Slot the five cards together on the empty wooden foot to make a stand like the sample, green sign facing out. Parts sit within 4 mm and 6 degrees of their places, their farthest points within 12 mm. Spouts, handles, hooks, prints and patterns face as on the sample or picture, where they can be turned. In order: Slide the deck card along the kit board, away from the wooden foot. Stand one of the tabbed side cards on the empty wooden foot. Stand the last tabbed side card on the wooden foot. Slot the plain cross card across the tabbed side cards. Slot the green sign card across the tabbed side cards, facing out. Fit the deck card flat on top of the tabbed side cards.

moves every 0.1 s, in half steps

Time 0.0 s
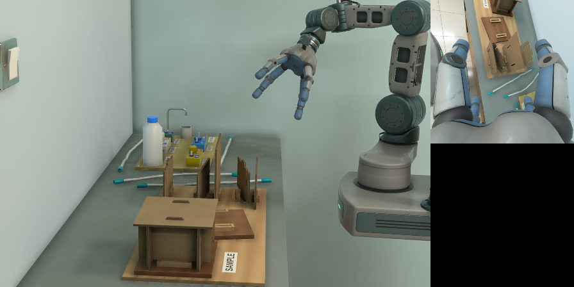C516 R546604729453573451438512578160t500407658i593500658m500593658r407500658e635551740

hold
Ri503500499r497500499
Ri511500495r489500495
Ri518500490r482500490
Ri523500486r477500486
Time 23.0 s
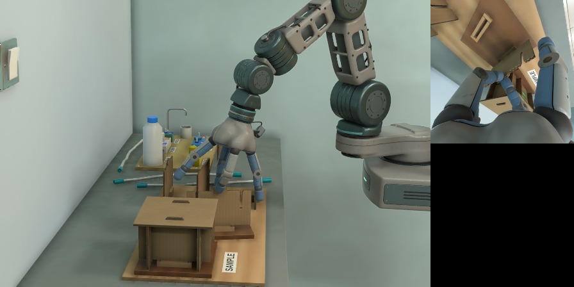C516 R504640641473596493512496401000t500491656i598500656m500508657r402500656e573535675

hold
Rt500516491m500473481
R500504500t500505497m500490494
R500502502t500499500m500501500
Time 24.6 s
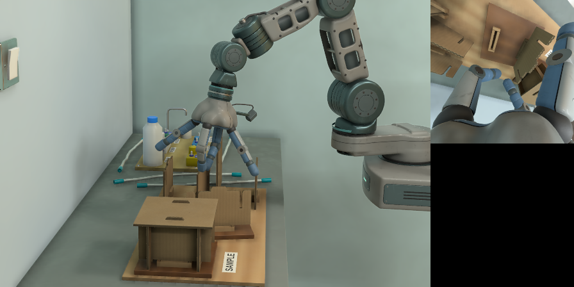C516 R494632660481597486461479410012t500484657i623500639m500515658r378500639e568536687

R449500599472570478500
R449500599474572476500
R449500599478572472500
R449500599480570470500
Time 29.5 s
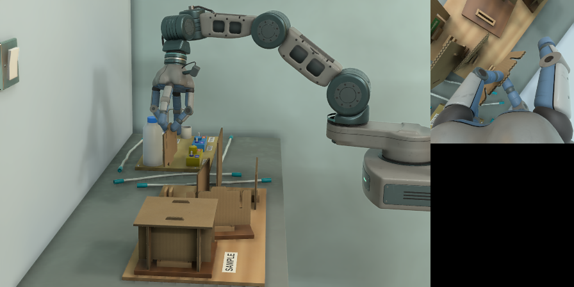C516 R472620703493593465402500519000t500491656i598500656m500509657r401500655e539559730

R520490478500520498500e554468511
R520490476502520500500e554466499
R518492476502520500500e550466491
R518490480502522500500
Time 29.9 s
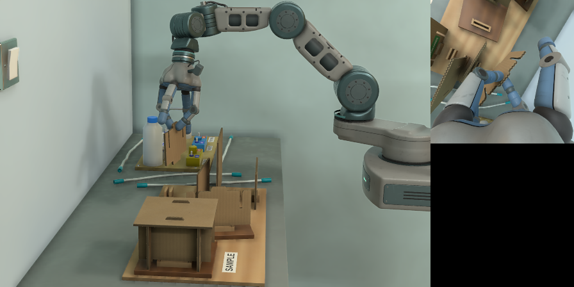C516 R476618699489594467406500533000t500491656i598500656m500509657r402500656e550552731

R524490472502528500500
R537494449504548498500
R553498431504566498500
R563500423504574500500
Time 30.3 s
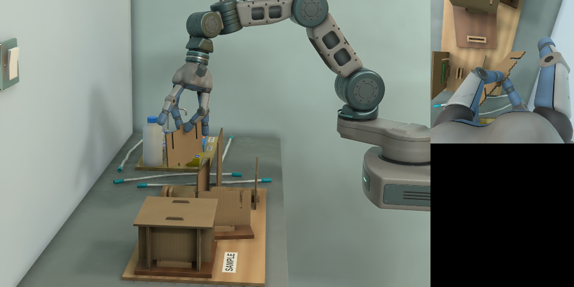C516 R483617689481595474421501562000t500491656i598500656m500509657r402500656e563544725

R563500423502576504500
R561502423500576506500
R559510427498572508500
R551532433498564508500
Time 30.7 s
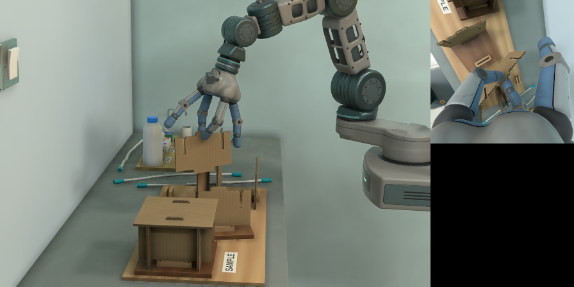C516 R496618673467594488465499594000t500491656i598500656m500509657r402500656e577537717

R539556447498552506500
R522576470498530502500
R508578490e482520478
R502560502500502500500
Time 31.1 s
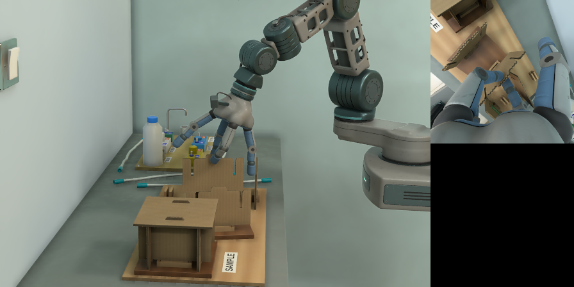C516 R501632666463593496489500599000t500491656i598500656m500509657r402500656e576539709

R502538502
R500518498
hold
hold
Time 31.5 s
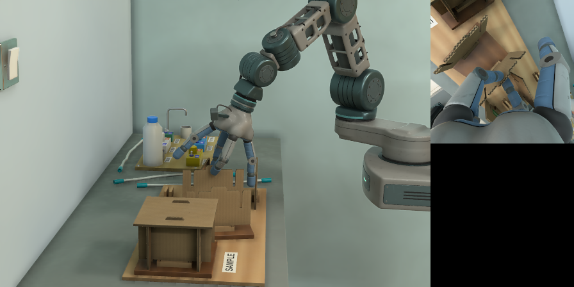C516 R501637667462593496489500599000t500491656i598500656m500509657r402500656e574540707

hold
R502504500504500500500
R504508500506502500500
R504512498
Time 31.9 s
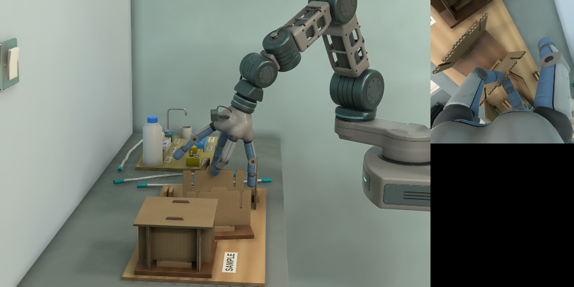C516 R502638667462593498490498599000t500491656i598500656m500509657r402500656e574541706

R502516498
R500518500502500500500
R500518500
R500516500
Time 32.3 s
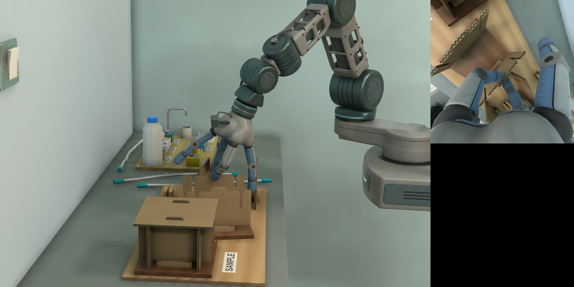C516 R502641666462593499490497599000t500491656i598500656m500509657r402500656e573541705

R500518502
R500516502500500498500
Rt500520487m500467474
hold
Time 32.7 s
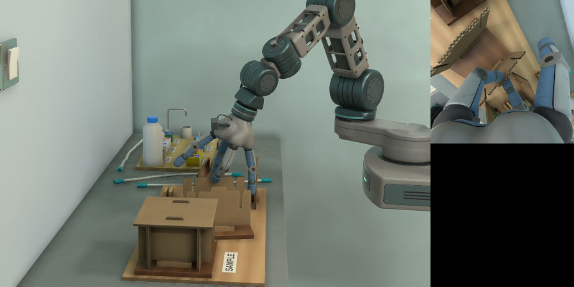C516 R502642666462593499490497599000t500491656i598500656m500509657r402500656e573542704

hold
R500512502
R500516502
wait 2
R500506502t500515491m500474482
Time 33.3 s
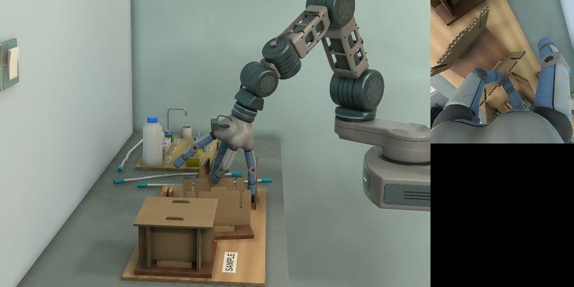C516 R502643666462593499490497599000t500491656i598500656m500508657r402500656e572542704

R500502502t500505497m500491495
Rt500499500m500501500
Rt500497500m500503500
Rt500496500m500504500
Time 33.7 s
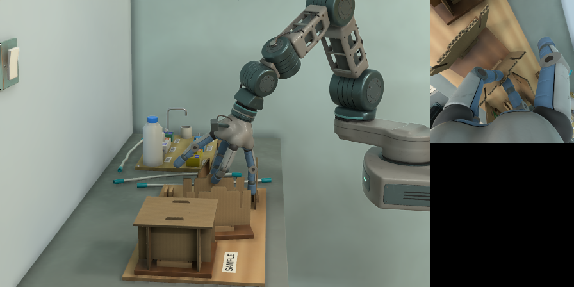C516 R502642666463593499490497599003t500489657i598500656m500511657r402500656e572542704

R500500500
R500486500
R500468500i513500493m500502500r487500493
R498442504502496498500t500499501i515500491m500502500r485500491
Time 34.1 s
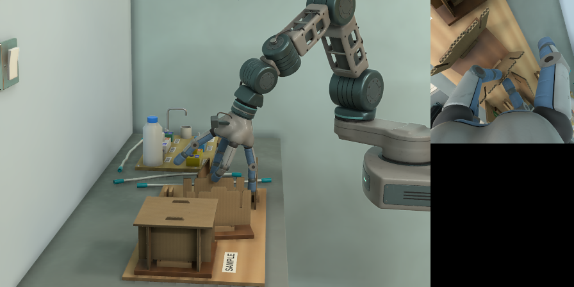C516 R502640666463593499490497599009t500486656i600500655m500514657r400500655e573541705

R496426512506488496500t500498501i515500491m500502500r482500488
R492440530518470486500i514500490r486500490
R487468546530452478500i511500491r489500492
R481490552534442474500i509500492r492500494
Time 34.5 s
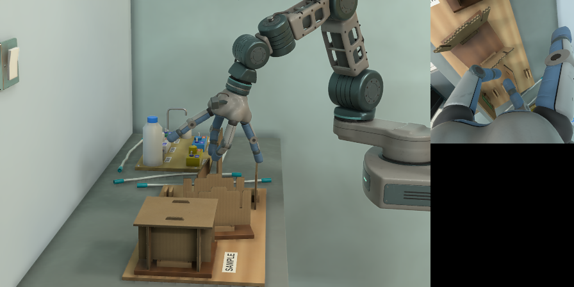C516 R501628672471596504469487594012t500484657i618500643m500515657r381500642e574539708

R481498554534440472500
R483498556532440472500r498500498
R483500556530440470500i501500500
R483502556528440466500r499500499
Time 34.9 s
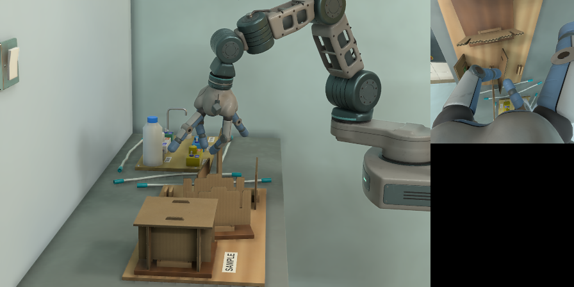C516 R497627684487598516429479567012t500484658i623500638m500516657r377500639e565542705

R483502556525440464500i501500500
R483508554521440464500
R485518552520444466500
R491544538516460474500
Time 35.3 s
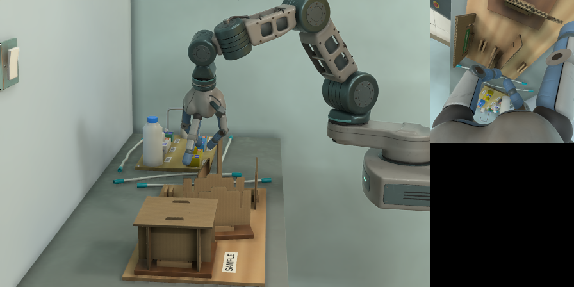C516 R494629696503596529404494528012t500484658i624500638m500516657r376500638e555546698

R494566520512478486500
R498562508506490496500
R500542504
R500520500
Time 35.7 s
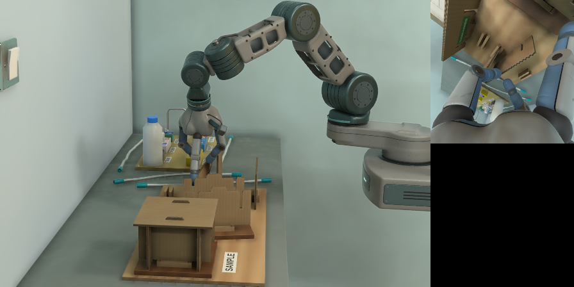C516 R494640699506594534402500518012t500484658i624500638m500516657r376500638e550551695

hold
hold
hold
hold
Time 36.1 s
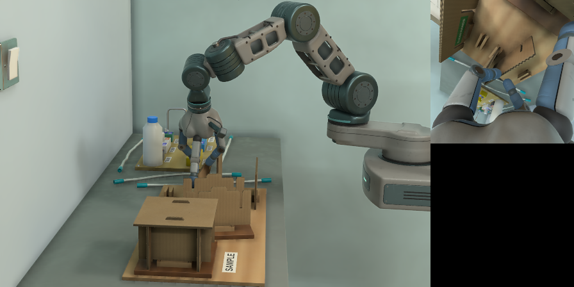C516 R494641699506594534402499518012t500484658i624500638m500516657r376500638e550551696

R500506500
R502512500
R502520500
R500524500
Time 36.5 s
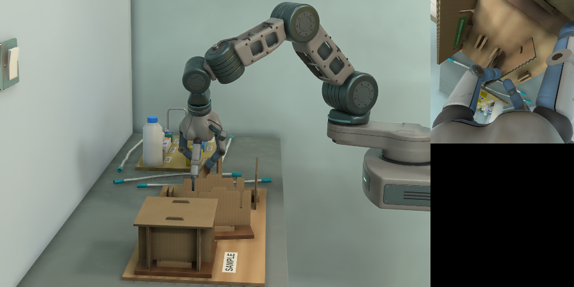C516 R494644699506594534402499518012t500484658i624500638m500516657r376500638e549552696

R500522500
R500516500
R500508500
hold
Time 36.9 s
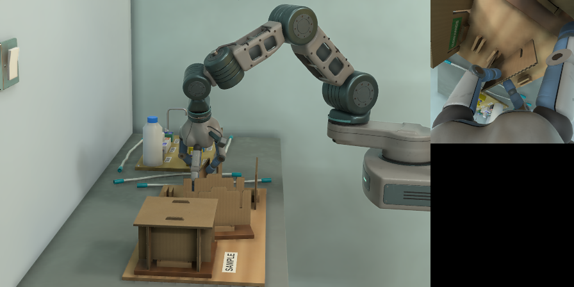C516 R494647699506594534402499518012t500484658i624500638m500516657r376500638e548553696

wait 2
R500500500t500505500m500496500
hold
Rt500505500m500495500
Rt500505500m500495500
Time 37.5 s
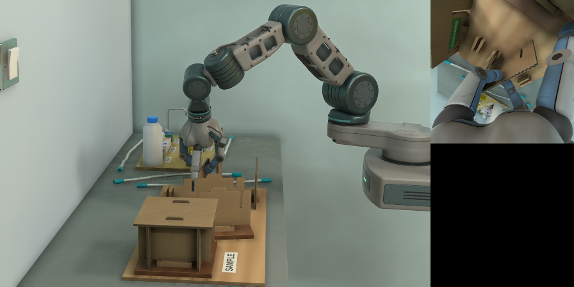C516 R494647699506594534402499518004t500489658i624500638m500512657r376500638e548553696

Rt500505500m500495500
Rt500505497m500493496
Rt500512492i497500503m500480487r503500503
Rt500520485i493500506m500469476r506500505
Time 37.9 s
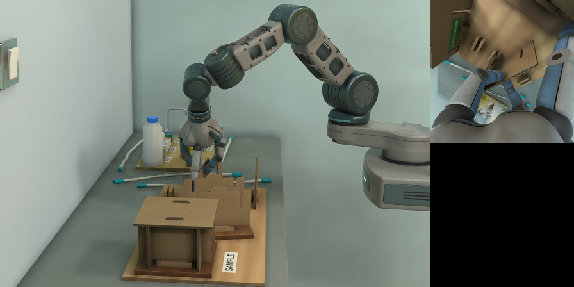C516 R494647699506594534402499518000t500491657i624500638m500510657r377500639e548553696

Rt500522485i493500506m500468475r507500506
Ri493500506m500468475r507500505
Ri493500505m500468476r507500505
Ri493500505r507500505
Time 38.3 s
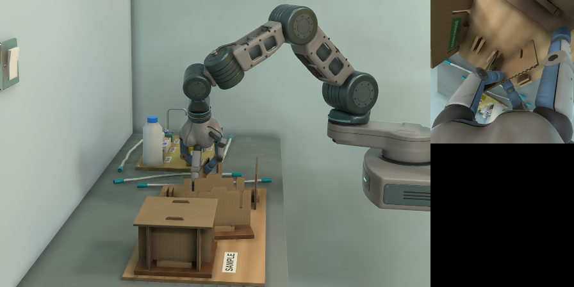C516 R494647699506594534402499518000t500492656i615500645m500509657r385500646e548553696

Ri493500505r507500505
Ri493500505r507500505
R500492500i493500505r507500504
R500476500i496500503r507500504
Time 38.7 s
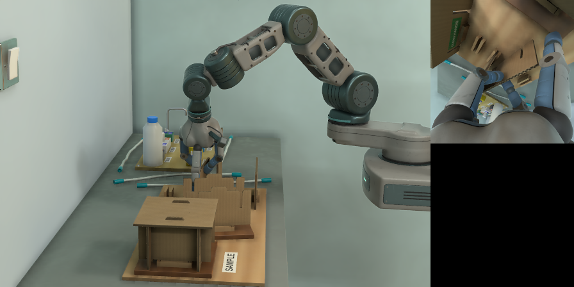C516 R494647699506594534402499518000t500492656i607500651m500509657r393500651e549553696

R500452500i499500500r506500503
R502424500i503500498r506500503
R500402498500496498500
R500392494498488496500i503500498r504500502
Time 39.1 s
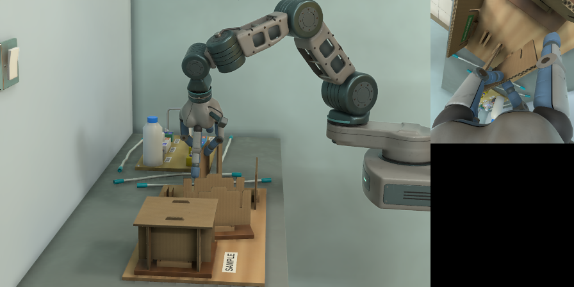C516 R494632699505594533401499517000t500492656i607500651m500509657r400500655e552548695

R500402484496470494500
R502424474492448490500
R500450470488432488500
R498474468486426486500
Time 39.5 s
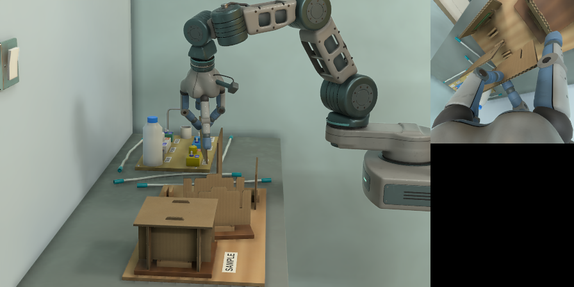C516 R493615694500596528402505483000t500492656i609500650m500509657r402500656e556543692

R498490470486424486500
R498496468486424486500
R498498466484424488500
R496498466484426488500e505502536
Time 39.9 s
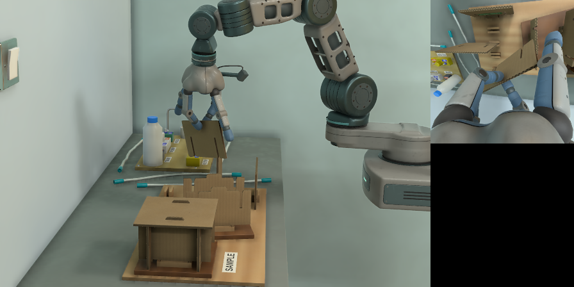C516 R493614687497599517427510433000t500492656i609500650m500509657r402500656e560540697

R496498468484426486500
R496500468484426486500
R496500466482424490500
R496498468482424492500
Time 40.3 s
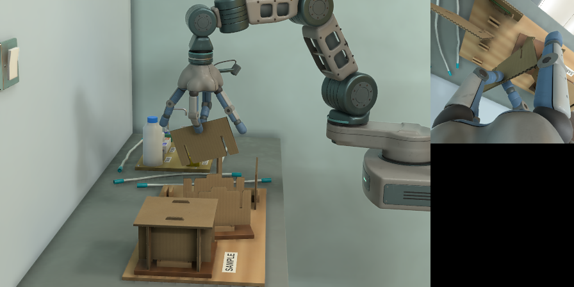C516 R492614679501600505473505404000t500492656i609500650m500509657r402500656e558542702

R496498468484424498500
R496500466486426502500
R498500466484424508500
R496502468484426512500
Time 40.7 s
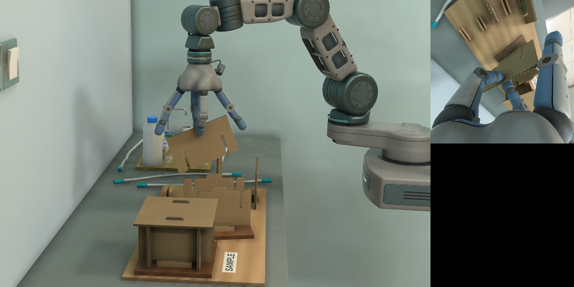C516 R491614672500600495529496404000t500492656i609500650m500509657r402500656e557543705

R498502468484426512500
R498500466484426512500
R496500468484426514500
R496500470484426514500
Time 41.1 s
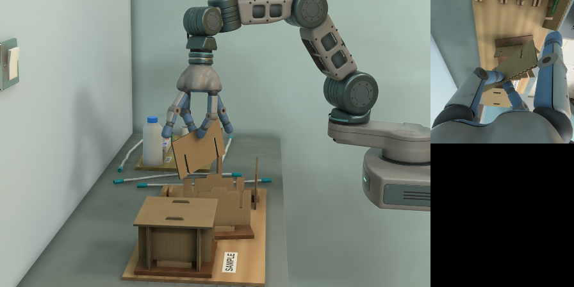C516 R490614665496598483575492434000t500492656i609500650m500509657r402500656e556544707

R496500468484426512500
R496502466484426512500
R496504468484428512500
R496510470486432512500
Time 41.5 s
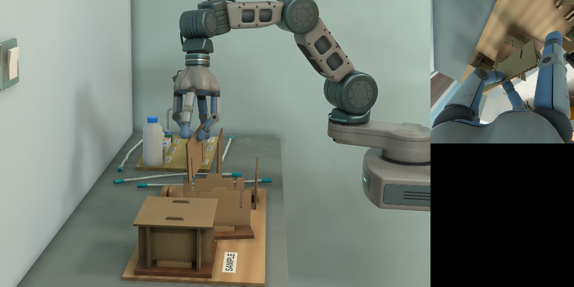C516 R490614657500596471599496484000t500492656i609500650m500509657r402500656e550548707

R496518476490448510500
R498526486494470506500m500468475
R502522496496488502500
R500512500
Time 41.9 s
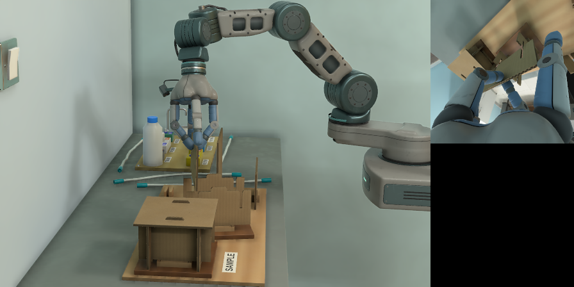C516 R489619654503594467599501510000t500492656i609500650m500509657r402500656e546552707

R500504500
hold
hold
hold
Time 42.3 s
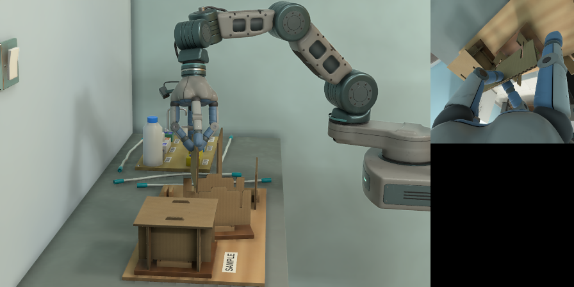C516 R489619654503594466599500510000t500492656i609500650m500509657r402500656e546552707

hold
R498502498500500496500
R496508498500498494500
R496514496500498494500
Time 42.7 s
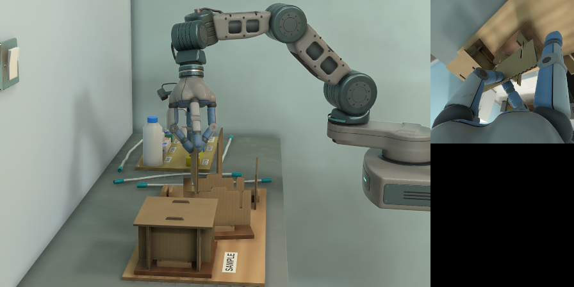C516 R489620654506594466599498511000t500492656i609500650m500509657r402500656e544553706

R498518498
R500524500
R500530500
R500534500
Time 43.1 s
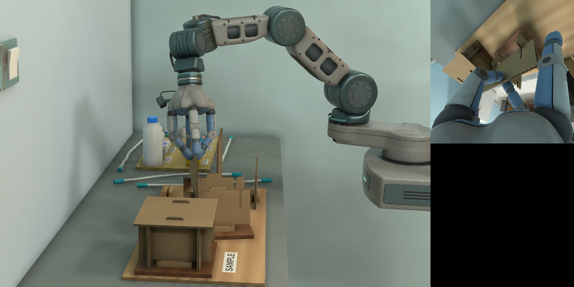C516 R489625654507594466599497511000t500492656i609500650m500509657r402500656e543555706

R500540500500500498500
R500536498
R498532500
R500526498500500496500
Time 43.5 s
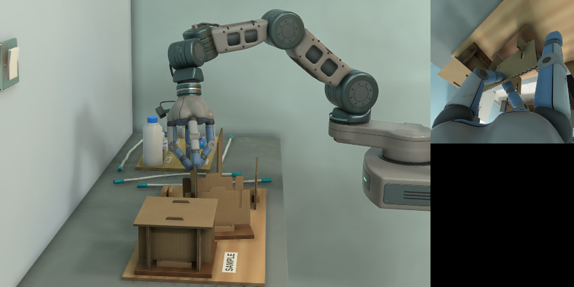C516 R488631653507594466599496511000t500492656i609500650m500509656r402500656e542557707

R498522500500500494500
R496520500502500492500
R498516498502500494500
hold
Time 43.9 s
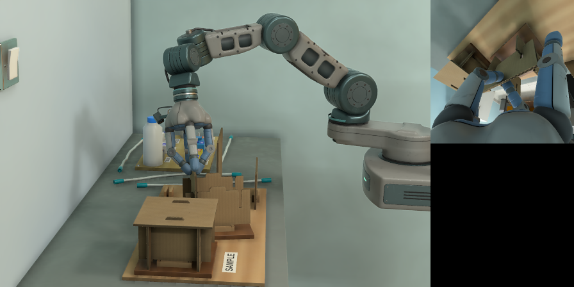C516 R488634653511594466599492511000t500492656i609500650m500509657r402500656e539559705

R500508500500500498500t500520487m500467474
hold
hold
hold
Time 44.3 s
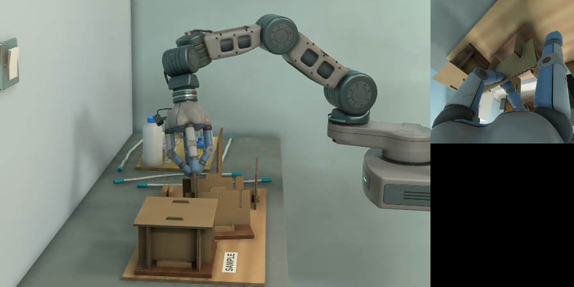C516 R488634653512593466599491511000t500492656i609500650m500509657r402500656e539560705

R500504500
R500508500
R502512500500502500500
R504518498500502502500
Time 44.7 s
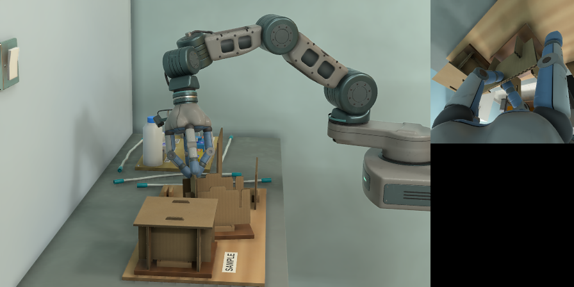C516 R488636653511593466599492510000t500492656i609500650m500509656r402500656e539560705

R506522500500500506500
R508526498500500508500
R506528498
R504528500500500502500
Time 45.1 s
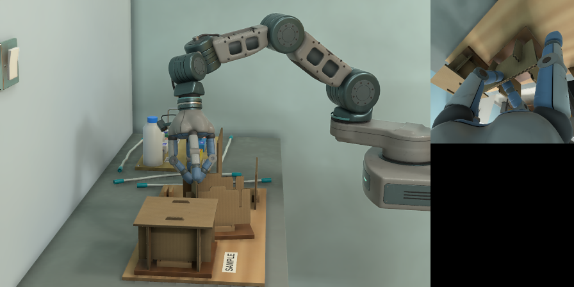C516 R489640654507594466599496510000t500491656i609500650m500509656r402500656e542559707

R502534498
R502534498e500518502
R500526500
R500520498
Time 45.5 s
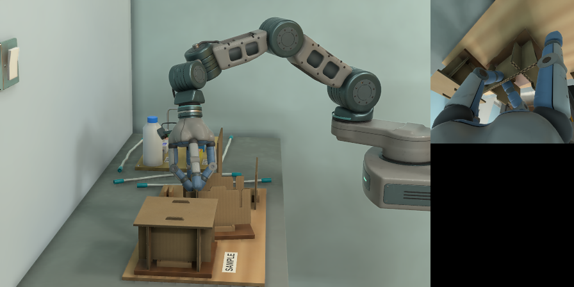C516 R489644654507594466599496510000t500492656i609500650m500509656r402500656e542562708

hold
hold
R500508500
hold
hold
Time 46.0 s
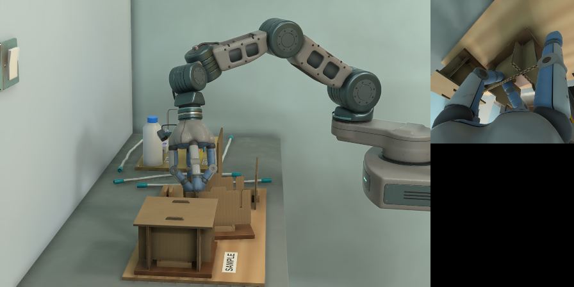C516 R489645653507594466599496511000t500491656i609500650m500509656r402500656e542562707

R500504500t500511494m500482489
R500502500t500499500m500499500
Rt500498500m500502500
Rt500496500m500504500
hold
R500498498
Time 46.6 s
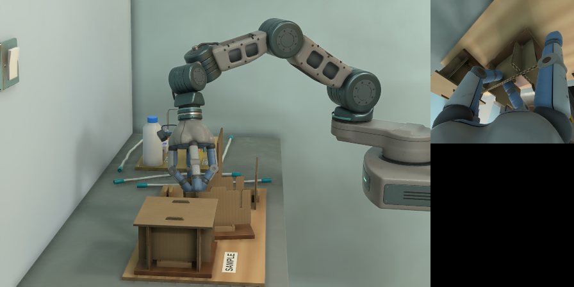C516 R489646653508594466599496510006t500488657i609500650m500513657r402500656e542563707

R500484498t500498500i505500496m500502500r491500495
R500468500t500498500i507500495m500502500r485500491
R502442502t500498501r485500491
R508422508502500500500i506500495r486500490
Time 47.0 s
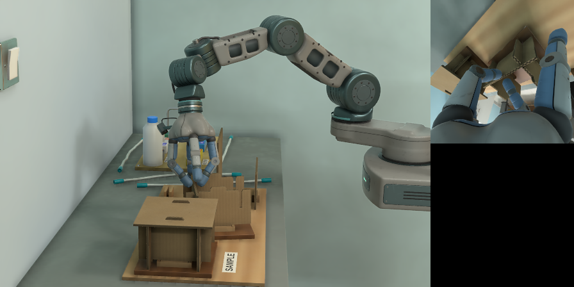C516 R489639653507594466599496510010t500485657i614500646m500515657r390500649e543560707

R526420530512502500500i506500495m500501501r489500492
R547434553522506500500t500499500i506500495r491500493
R565462575530508502500i506500495r494500495
R575486589536508501500i505500496r495500496
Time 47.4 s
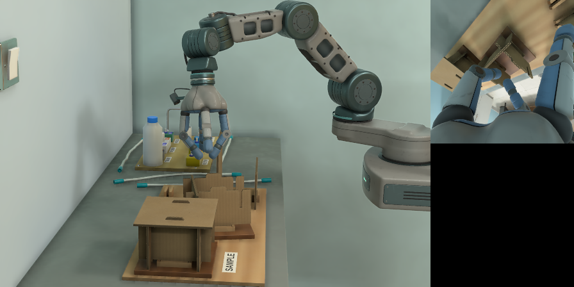C516 R498625664505598479600496506013t500484657i621500641m500516658r379500641e554550712

R581498593538508499500
R583500593540510501500
R583502595540510503500
R583504595540508503500
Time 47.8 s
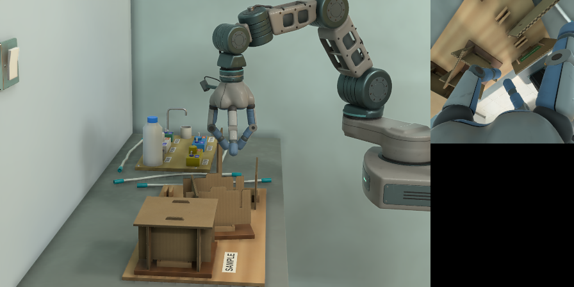C516 R515625684503600505600497498013t500484657i624500638m500516658r376500638e573543716

R575516589538508503500
R565532577536508503500
R545556553526506502500
R524572530514502500500
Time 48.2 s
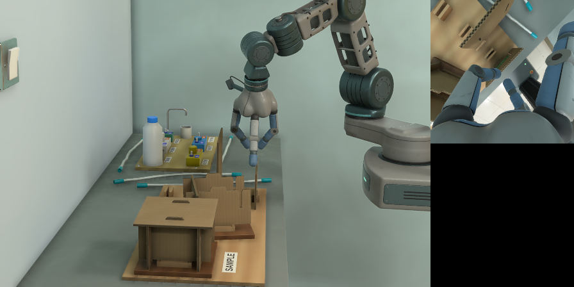C516 R528631700502596527600500492013t500484657i624500638m500516658r376500638e581540716

R508566512506500500500
R502544504
R502520500
hold
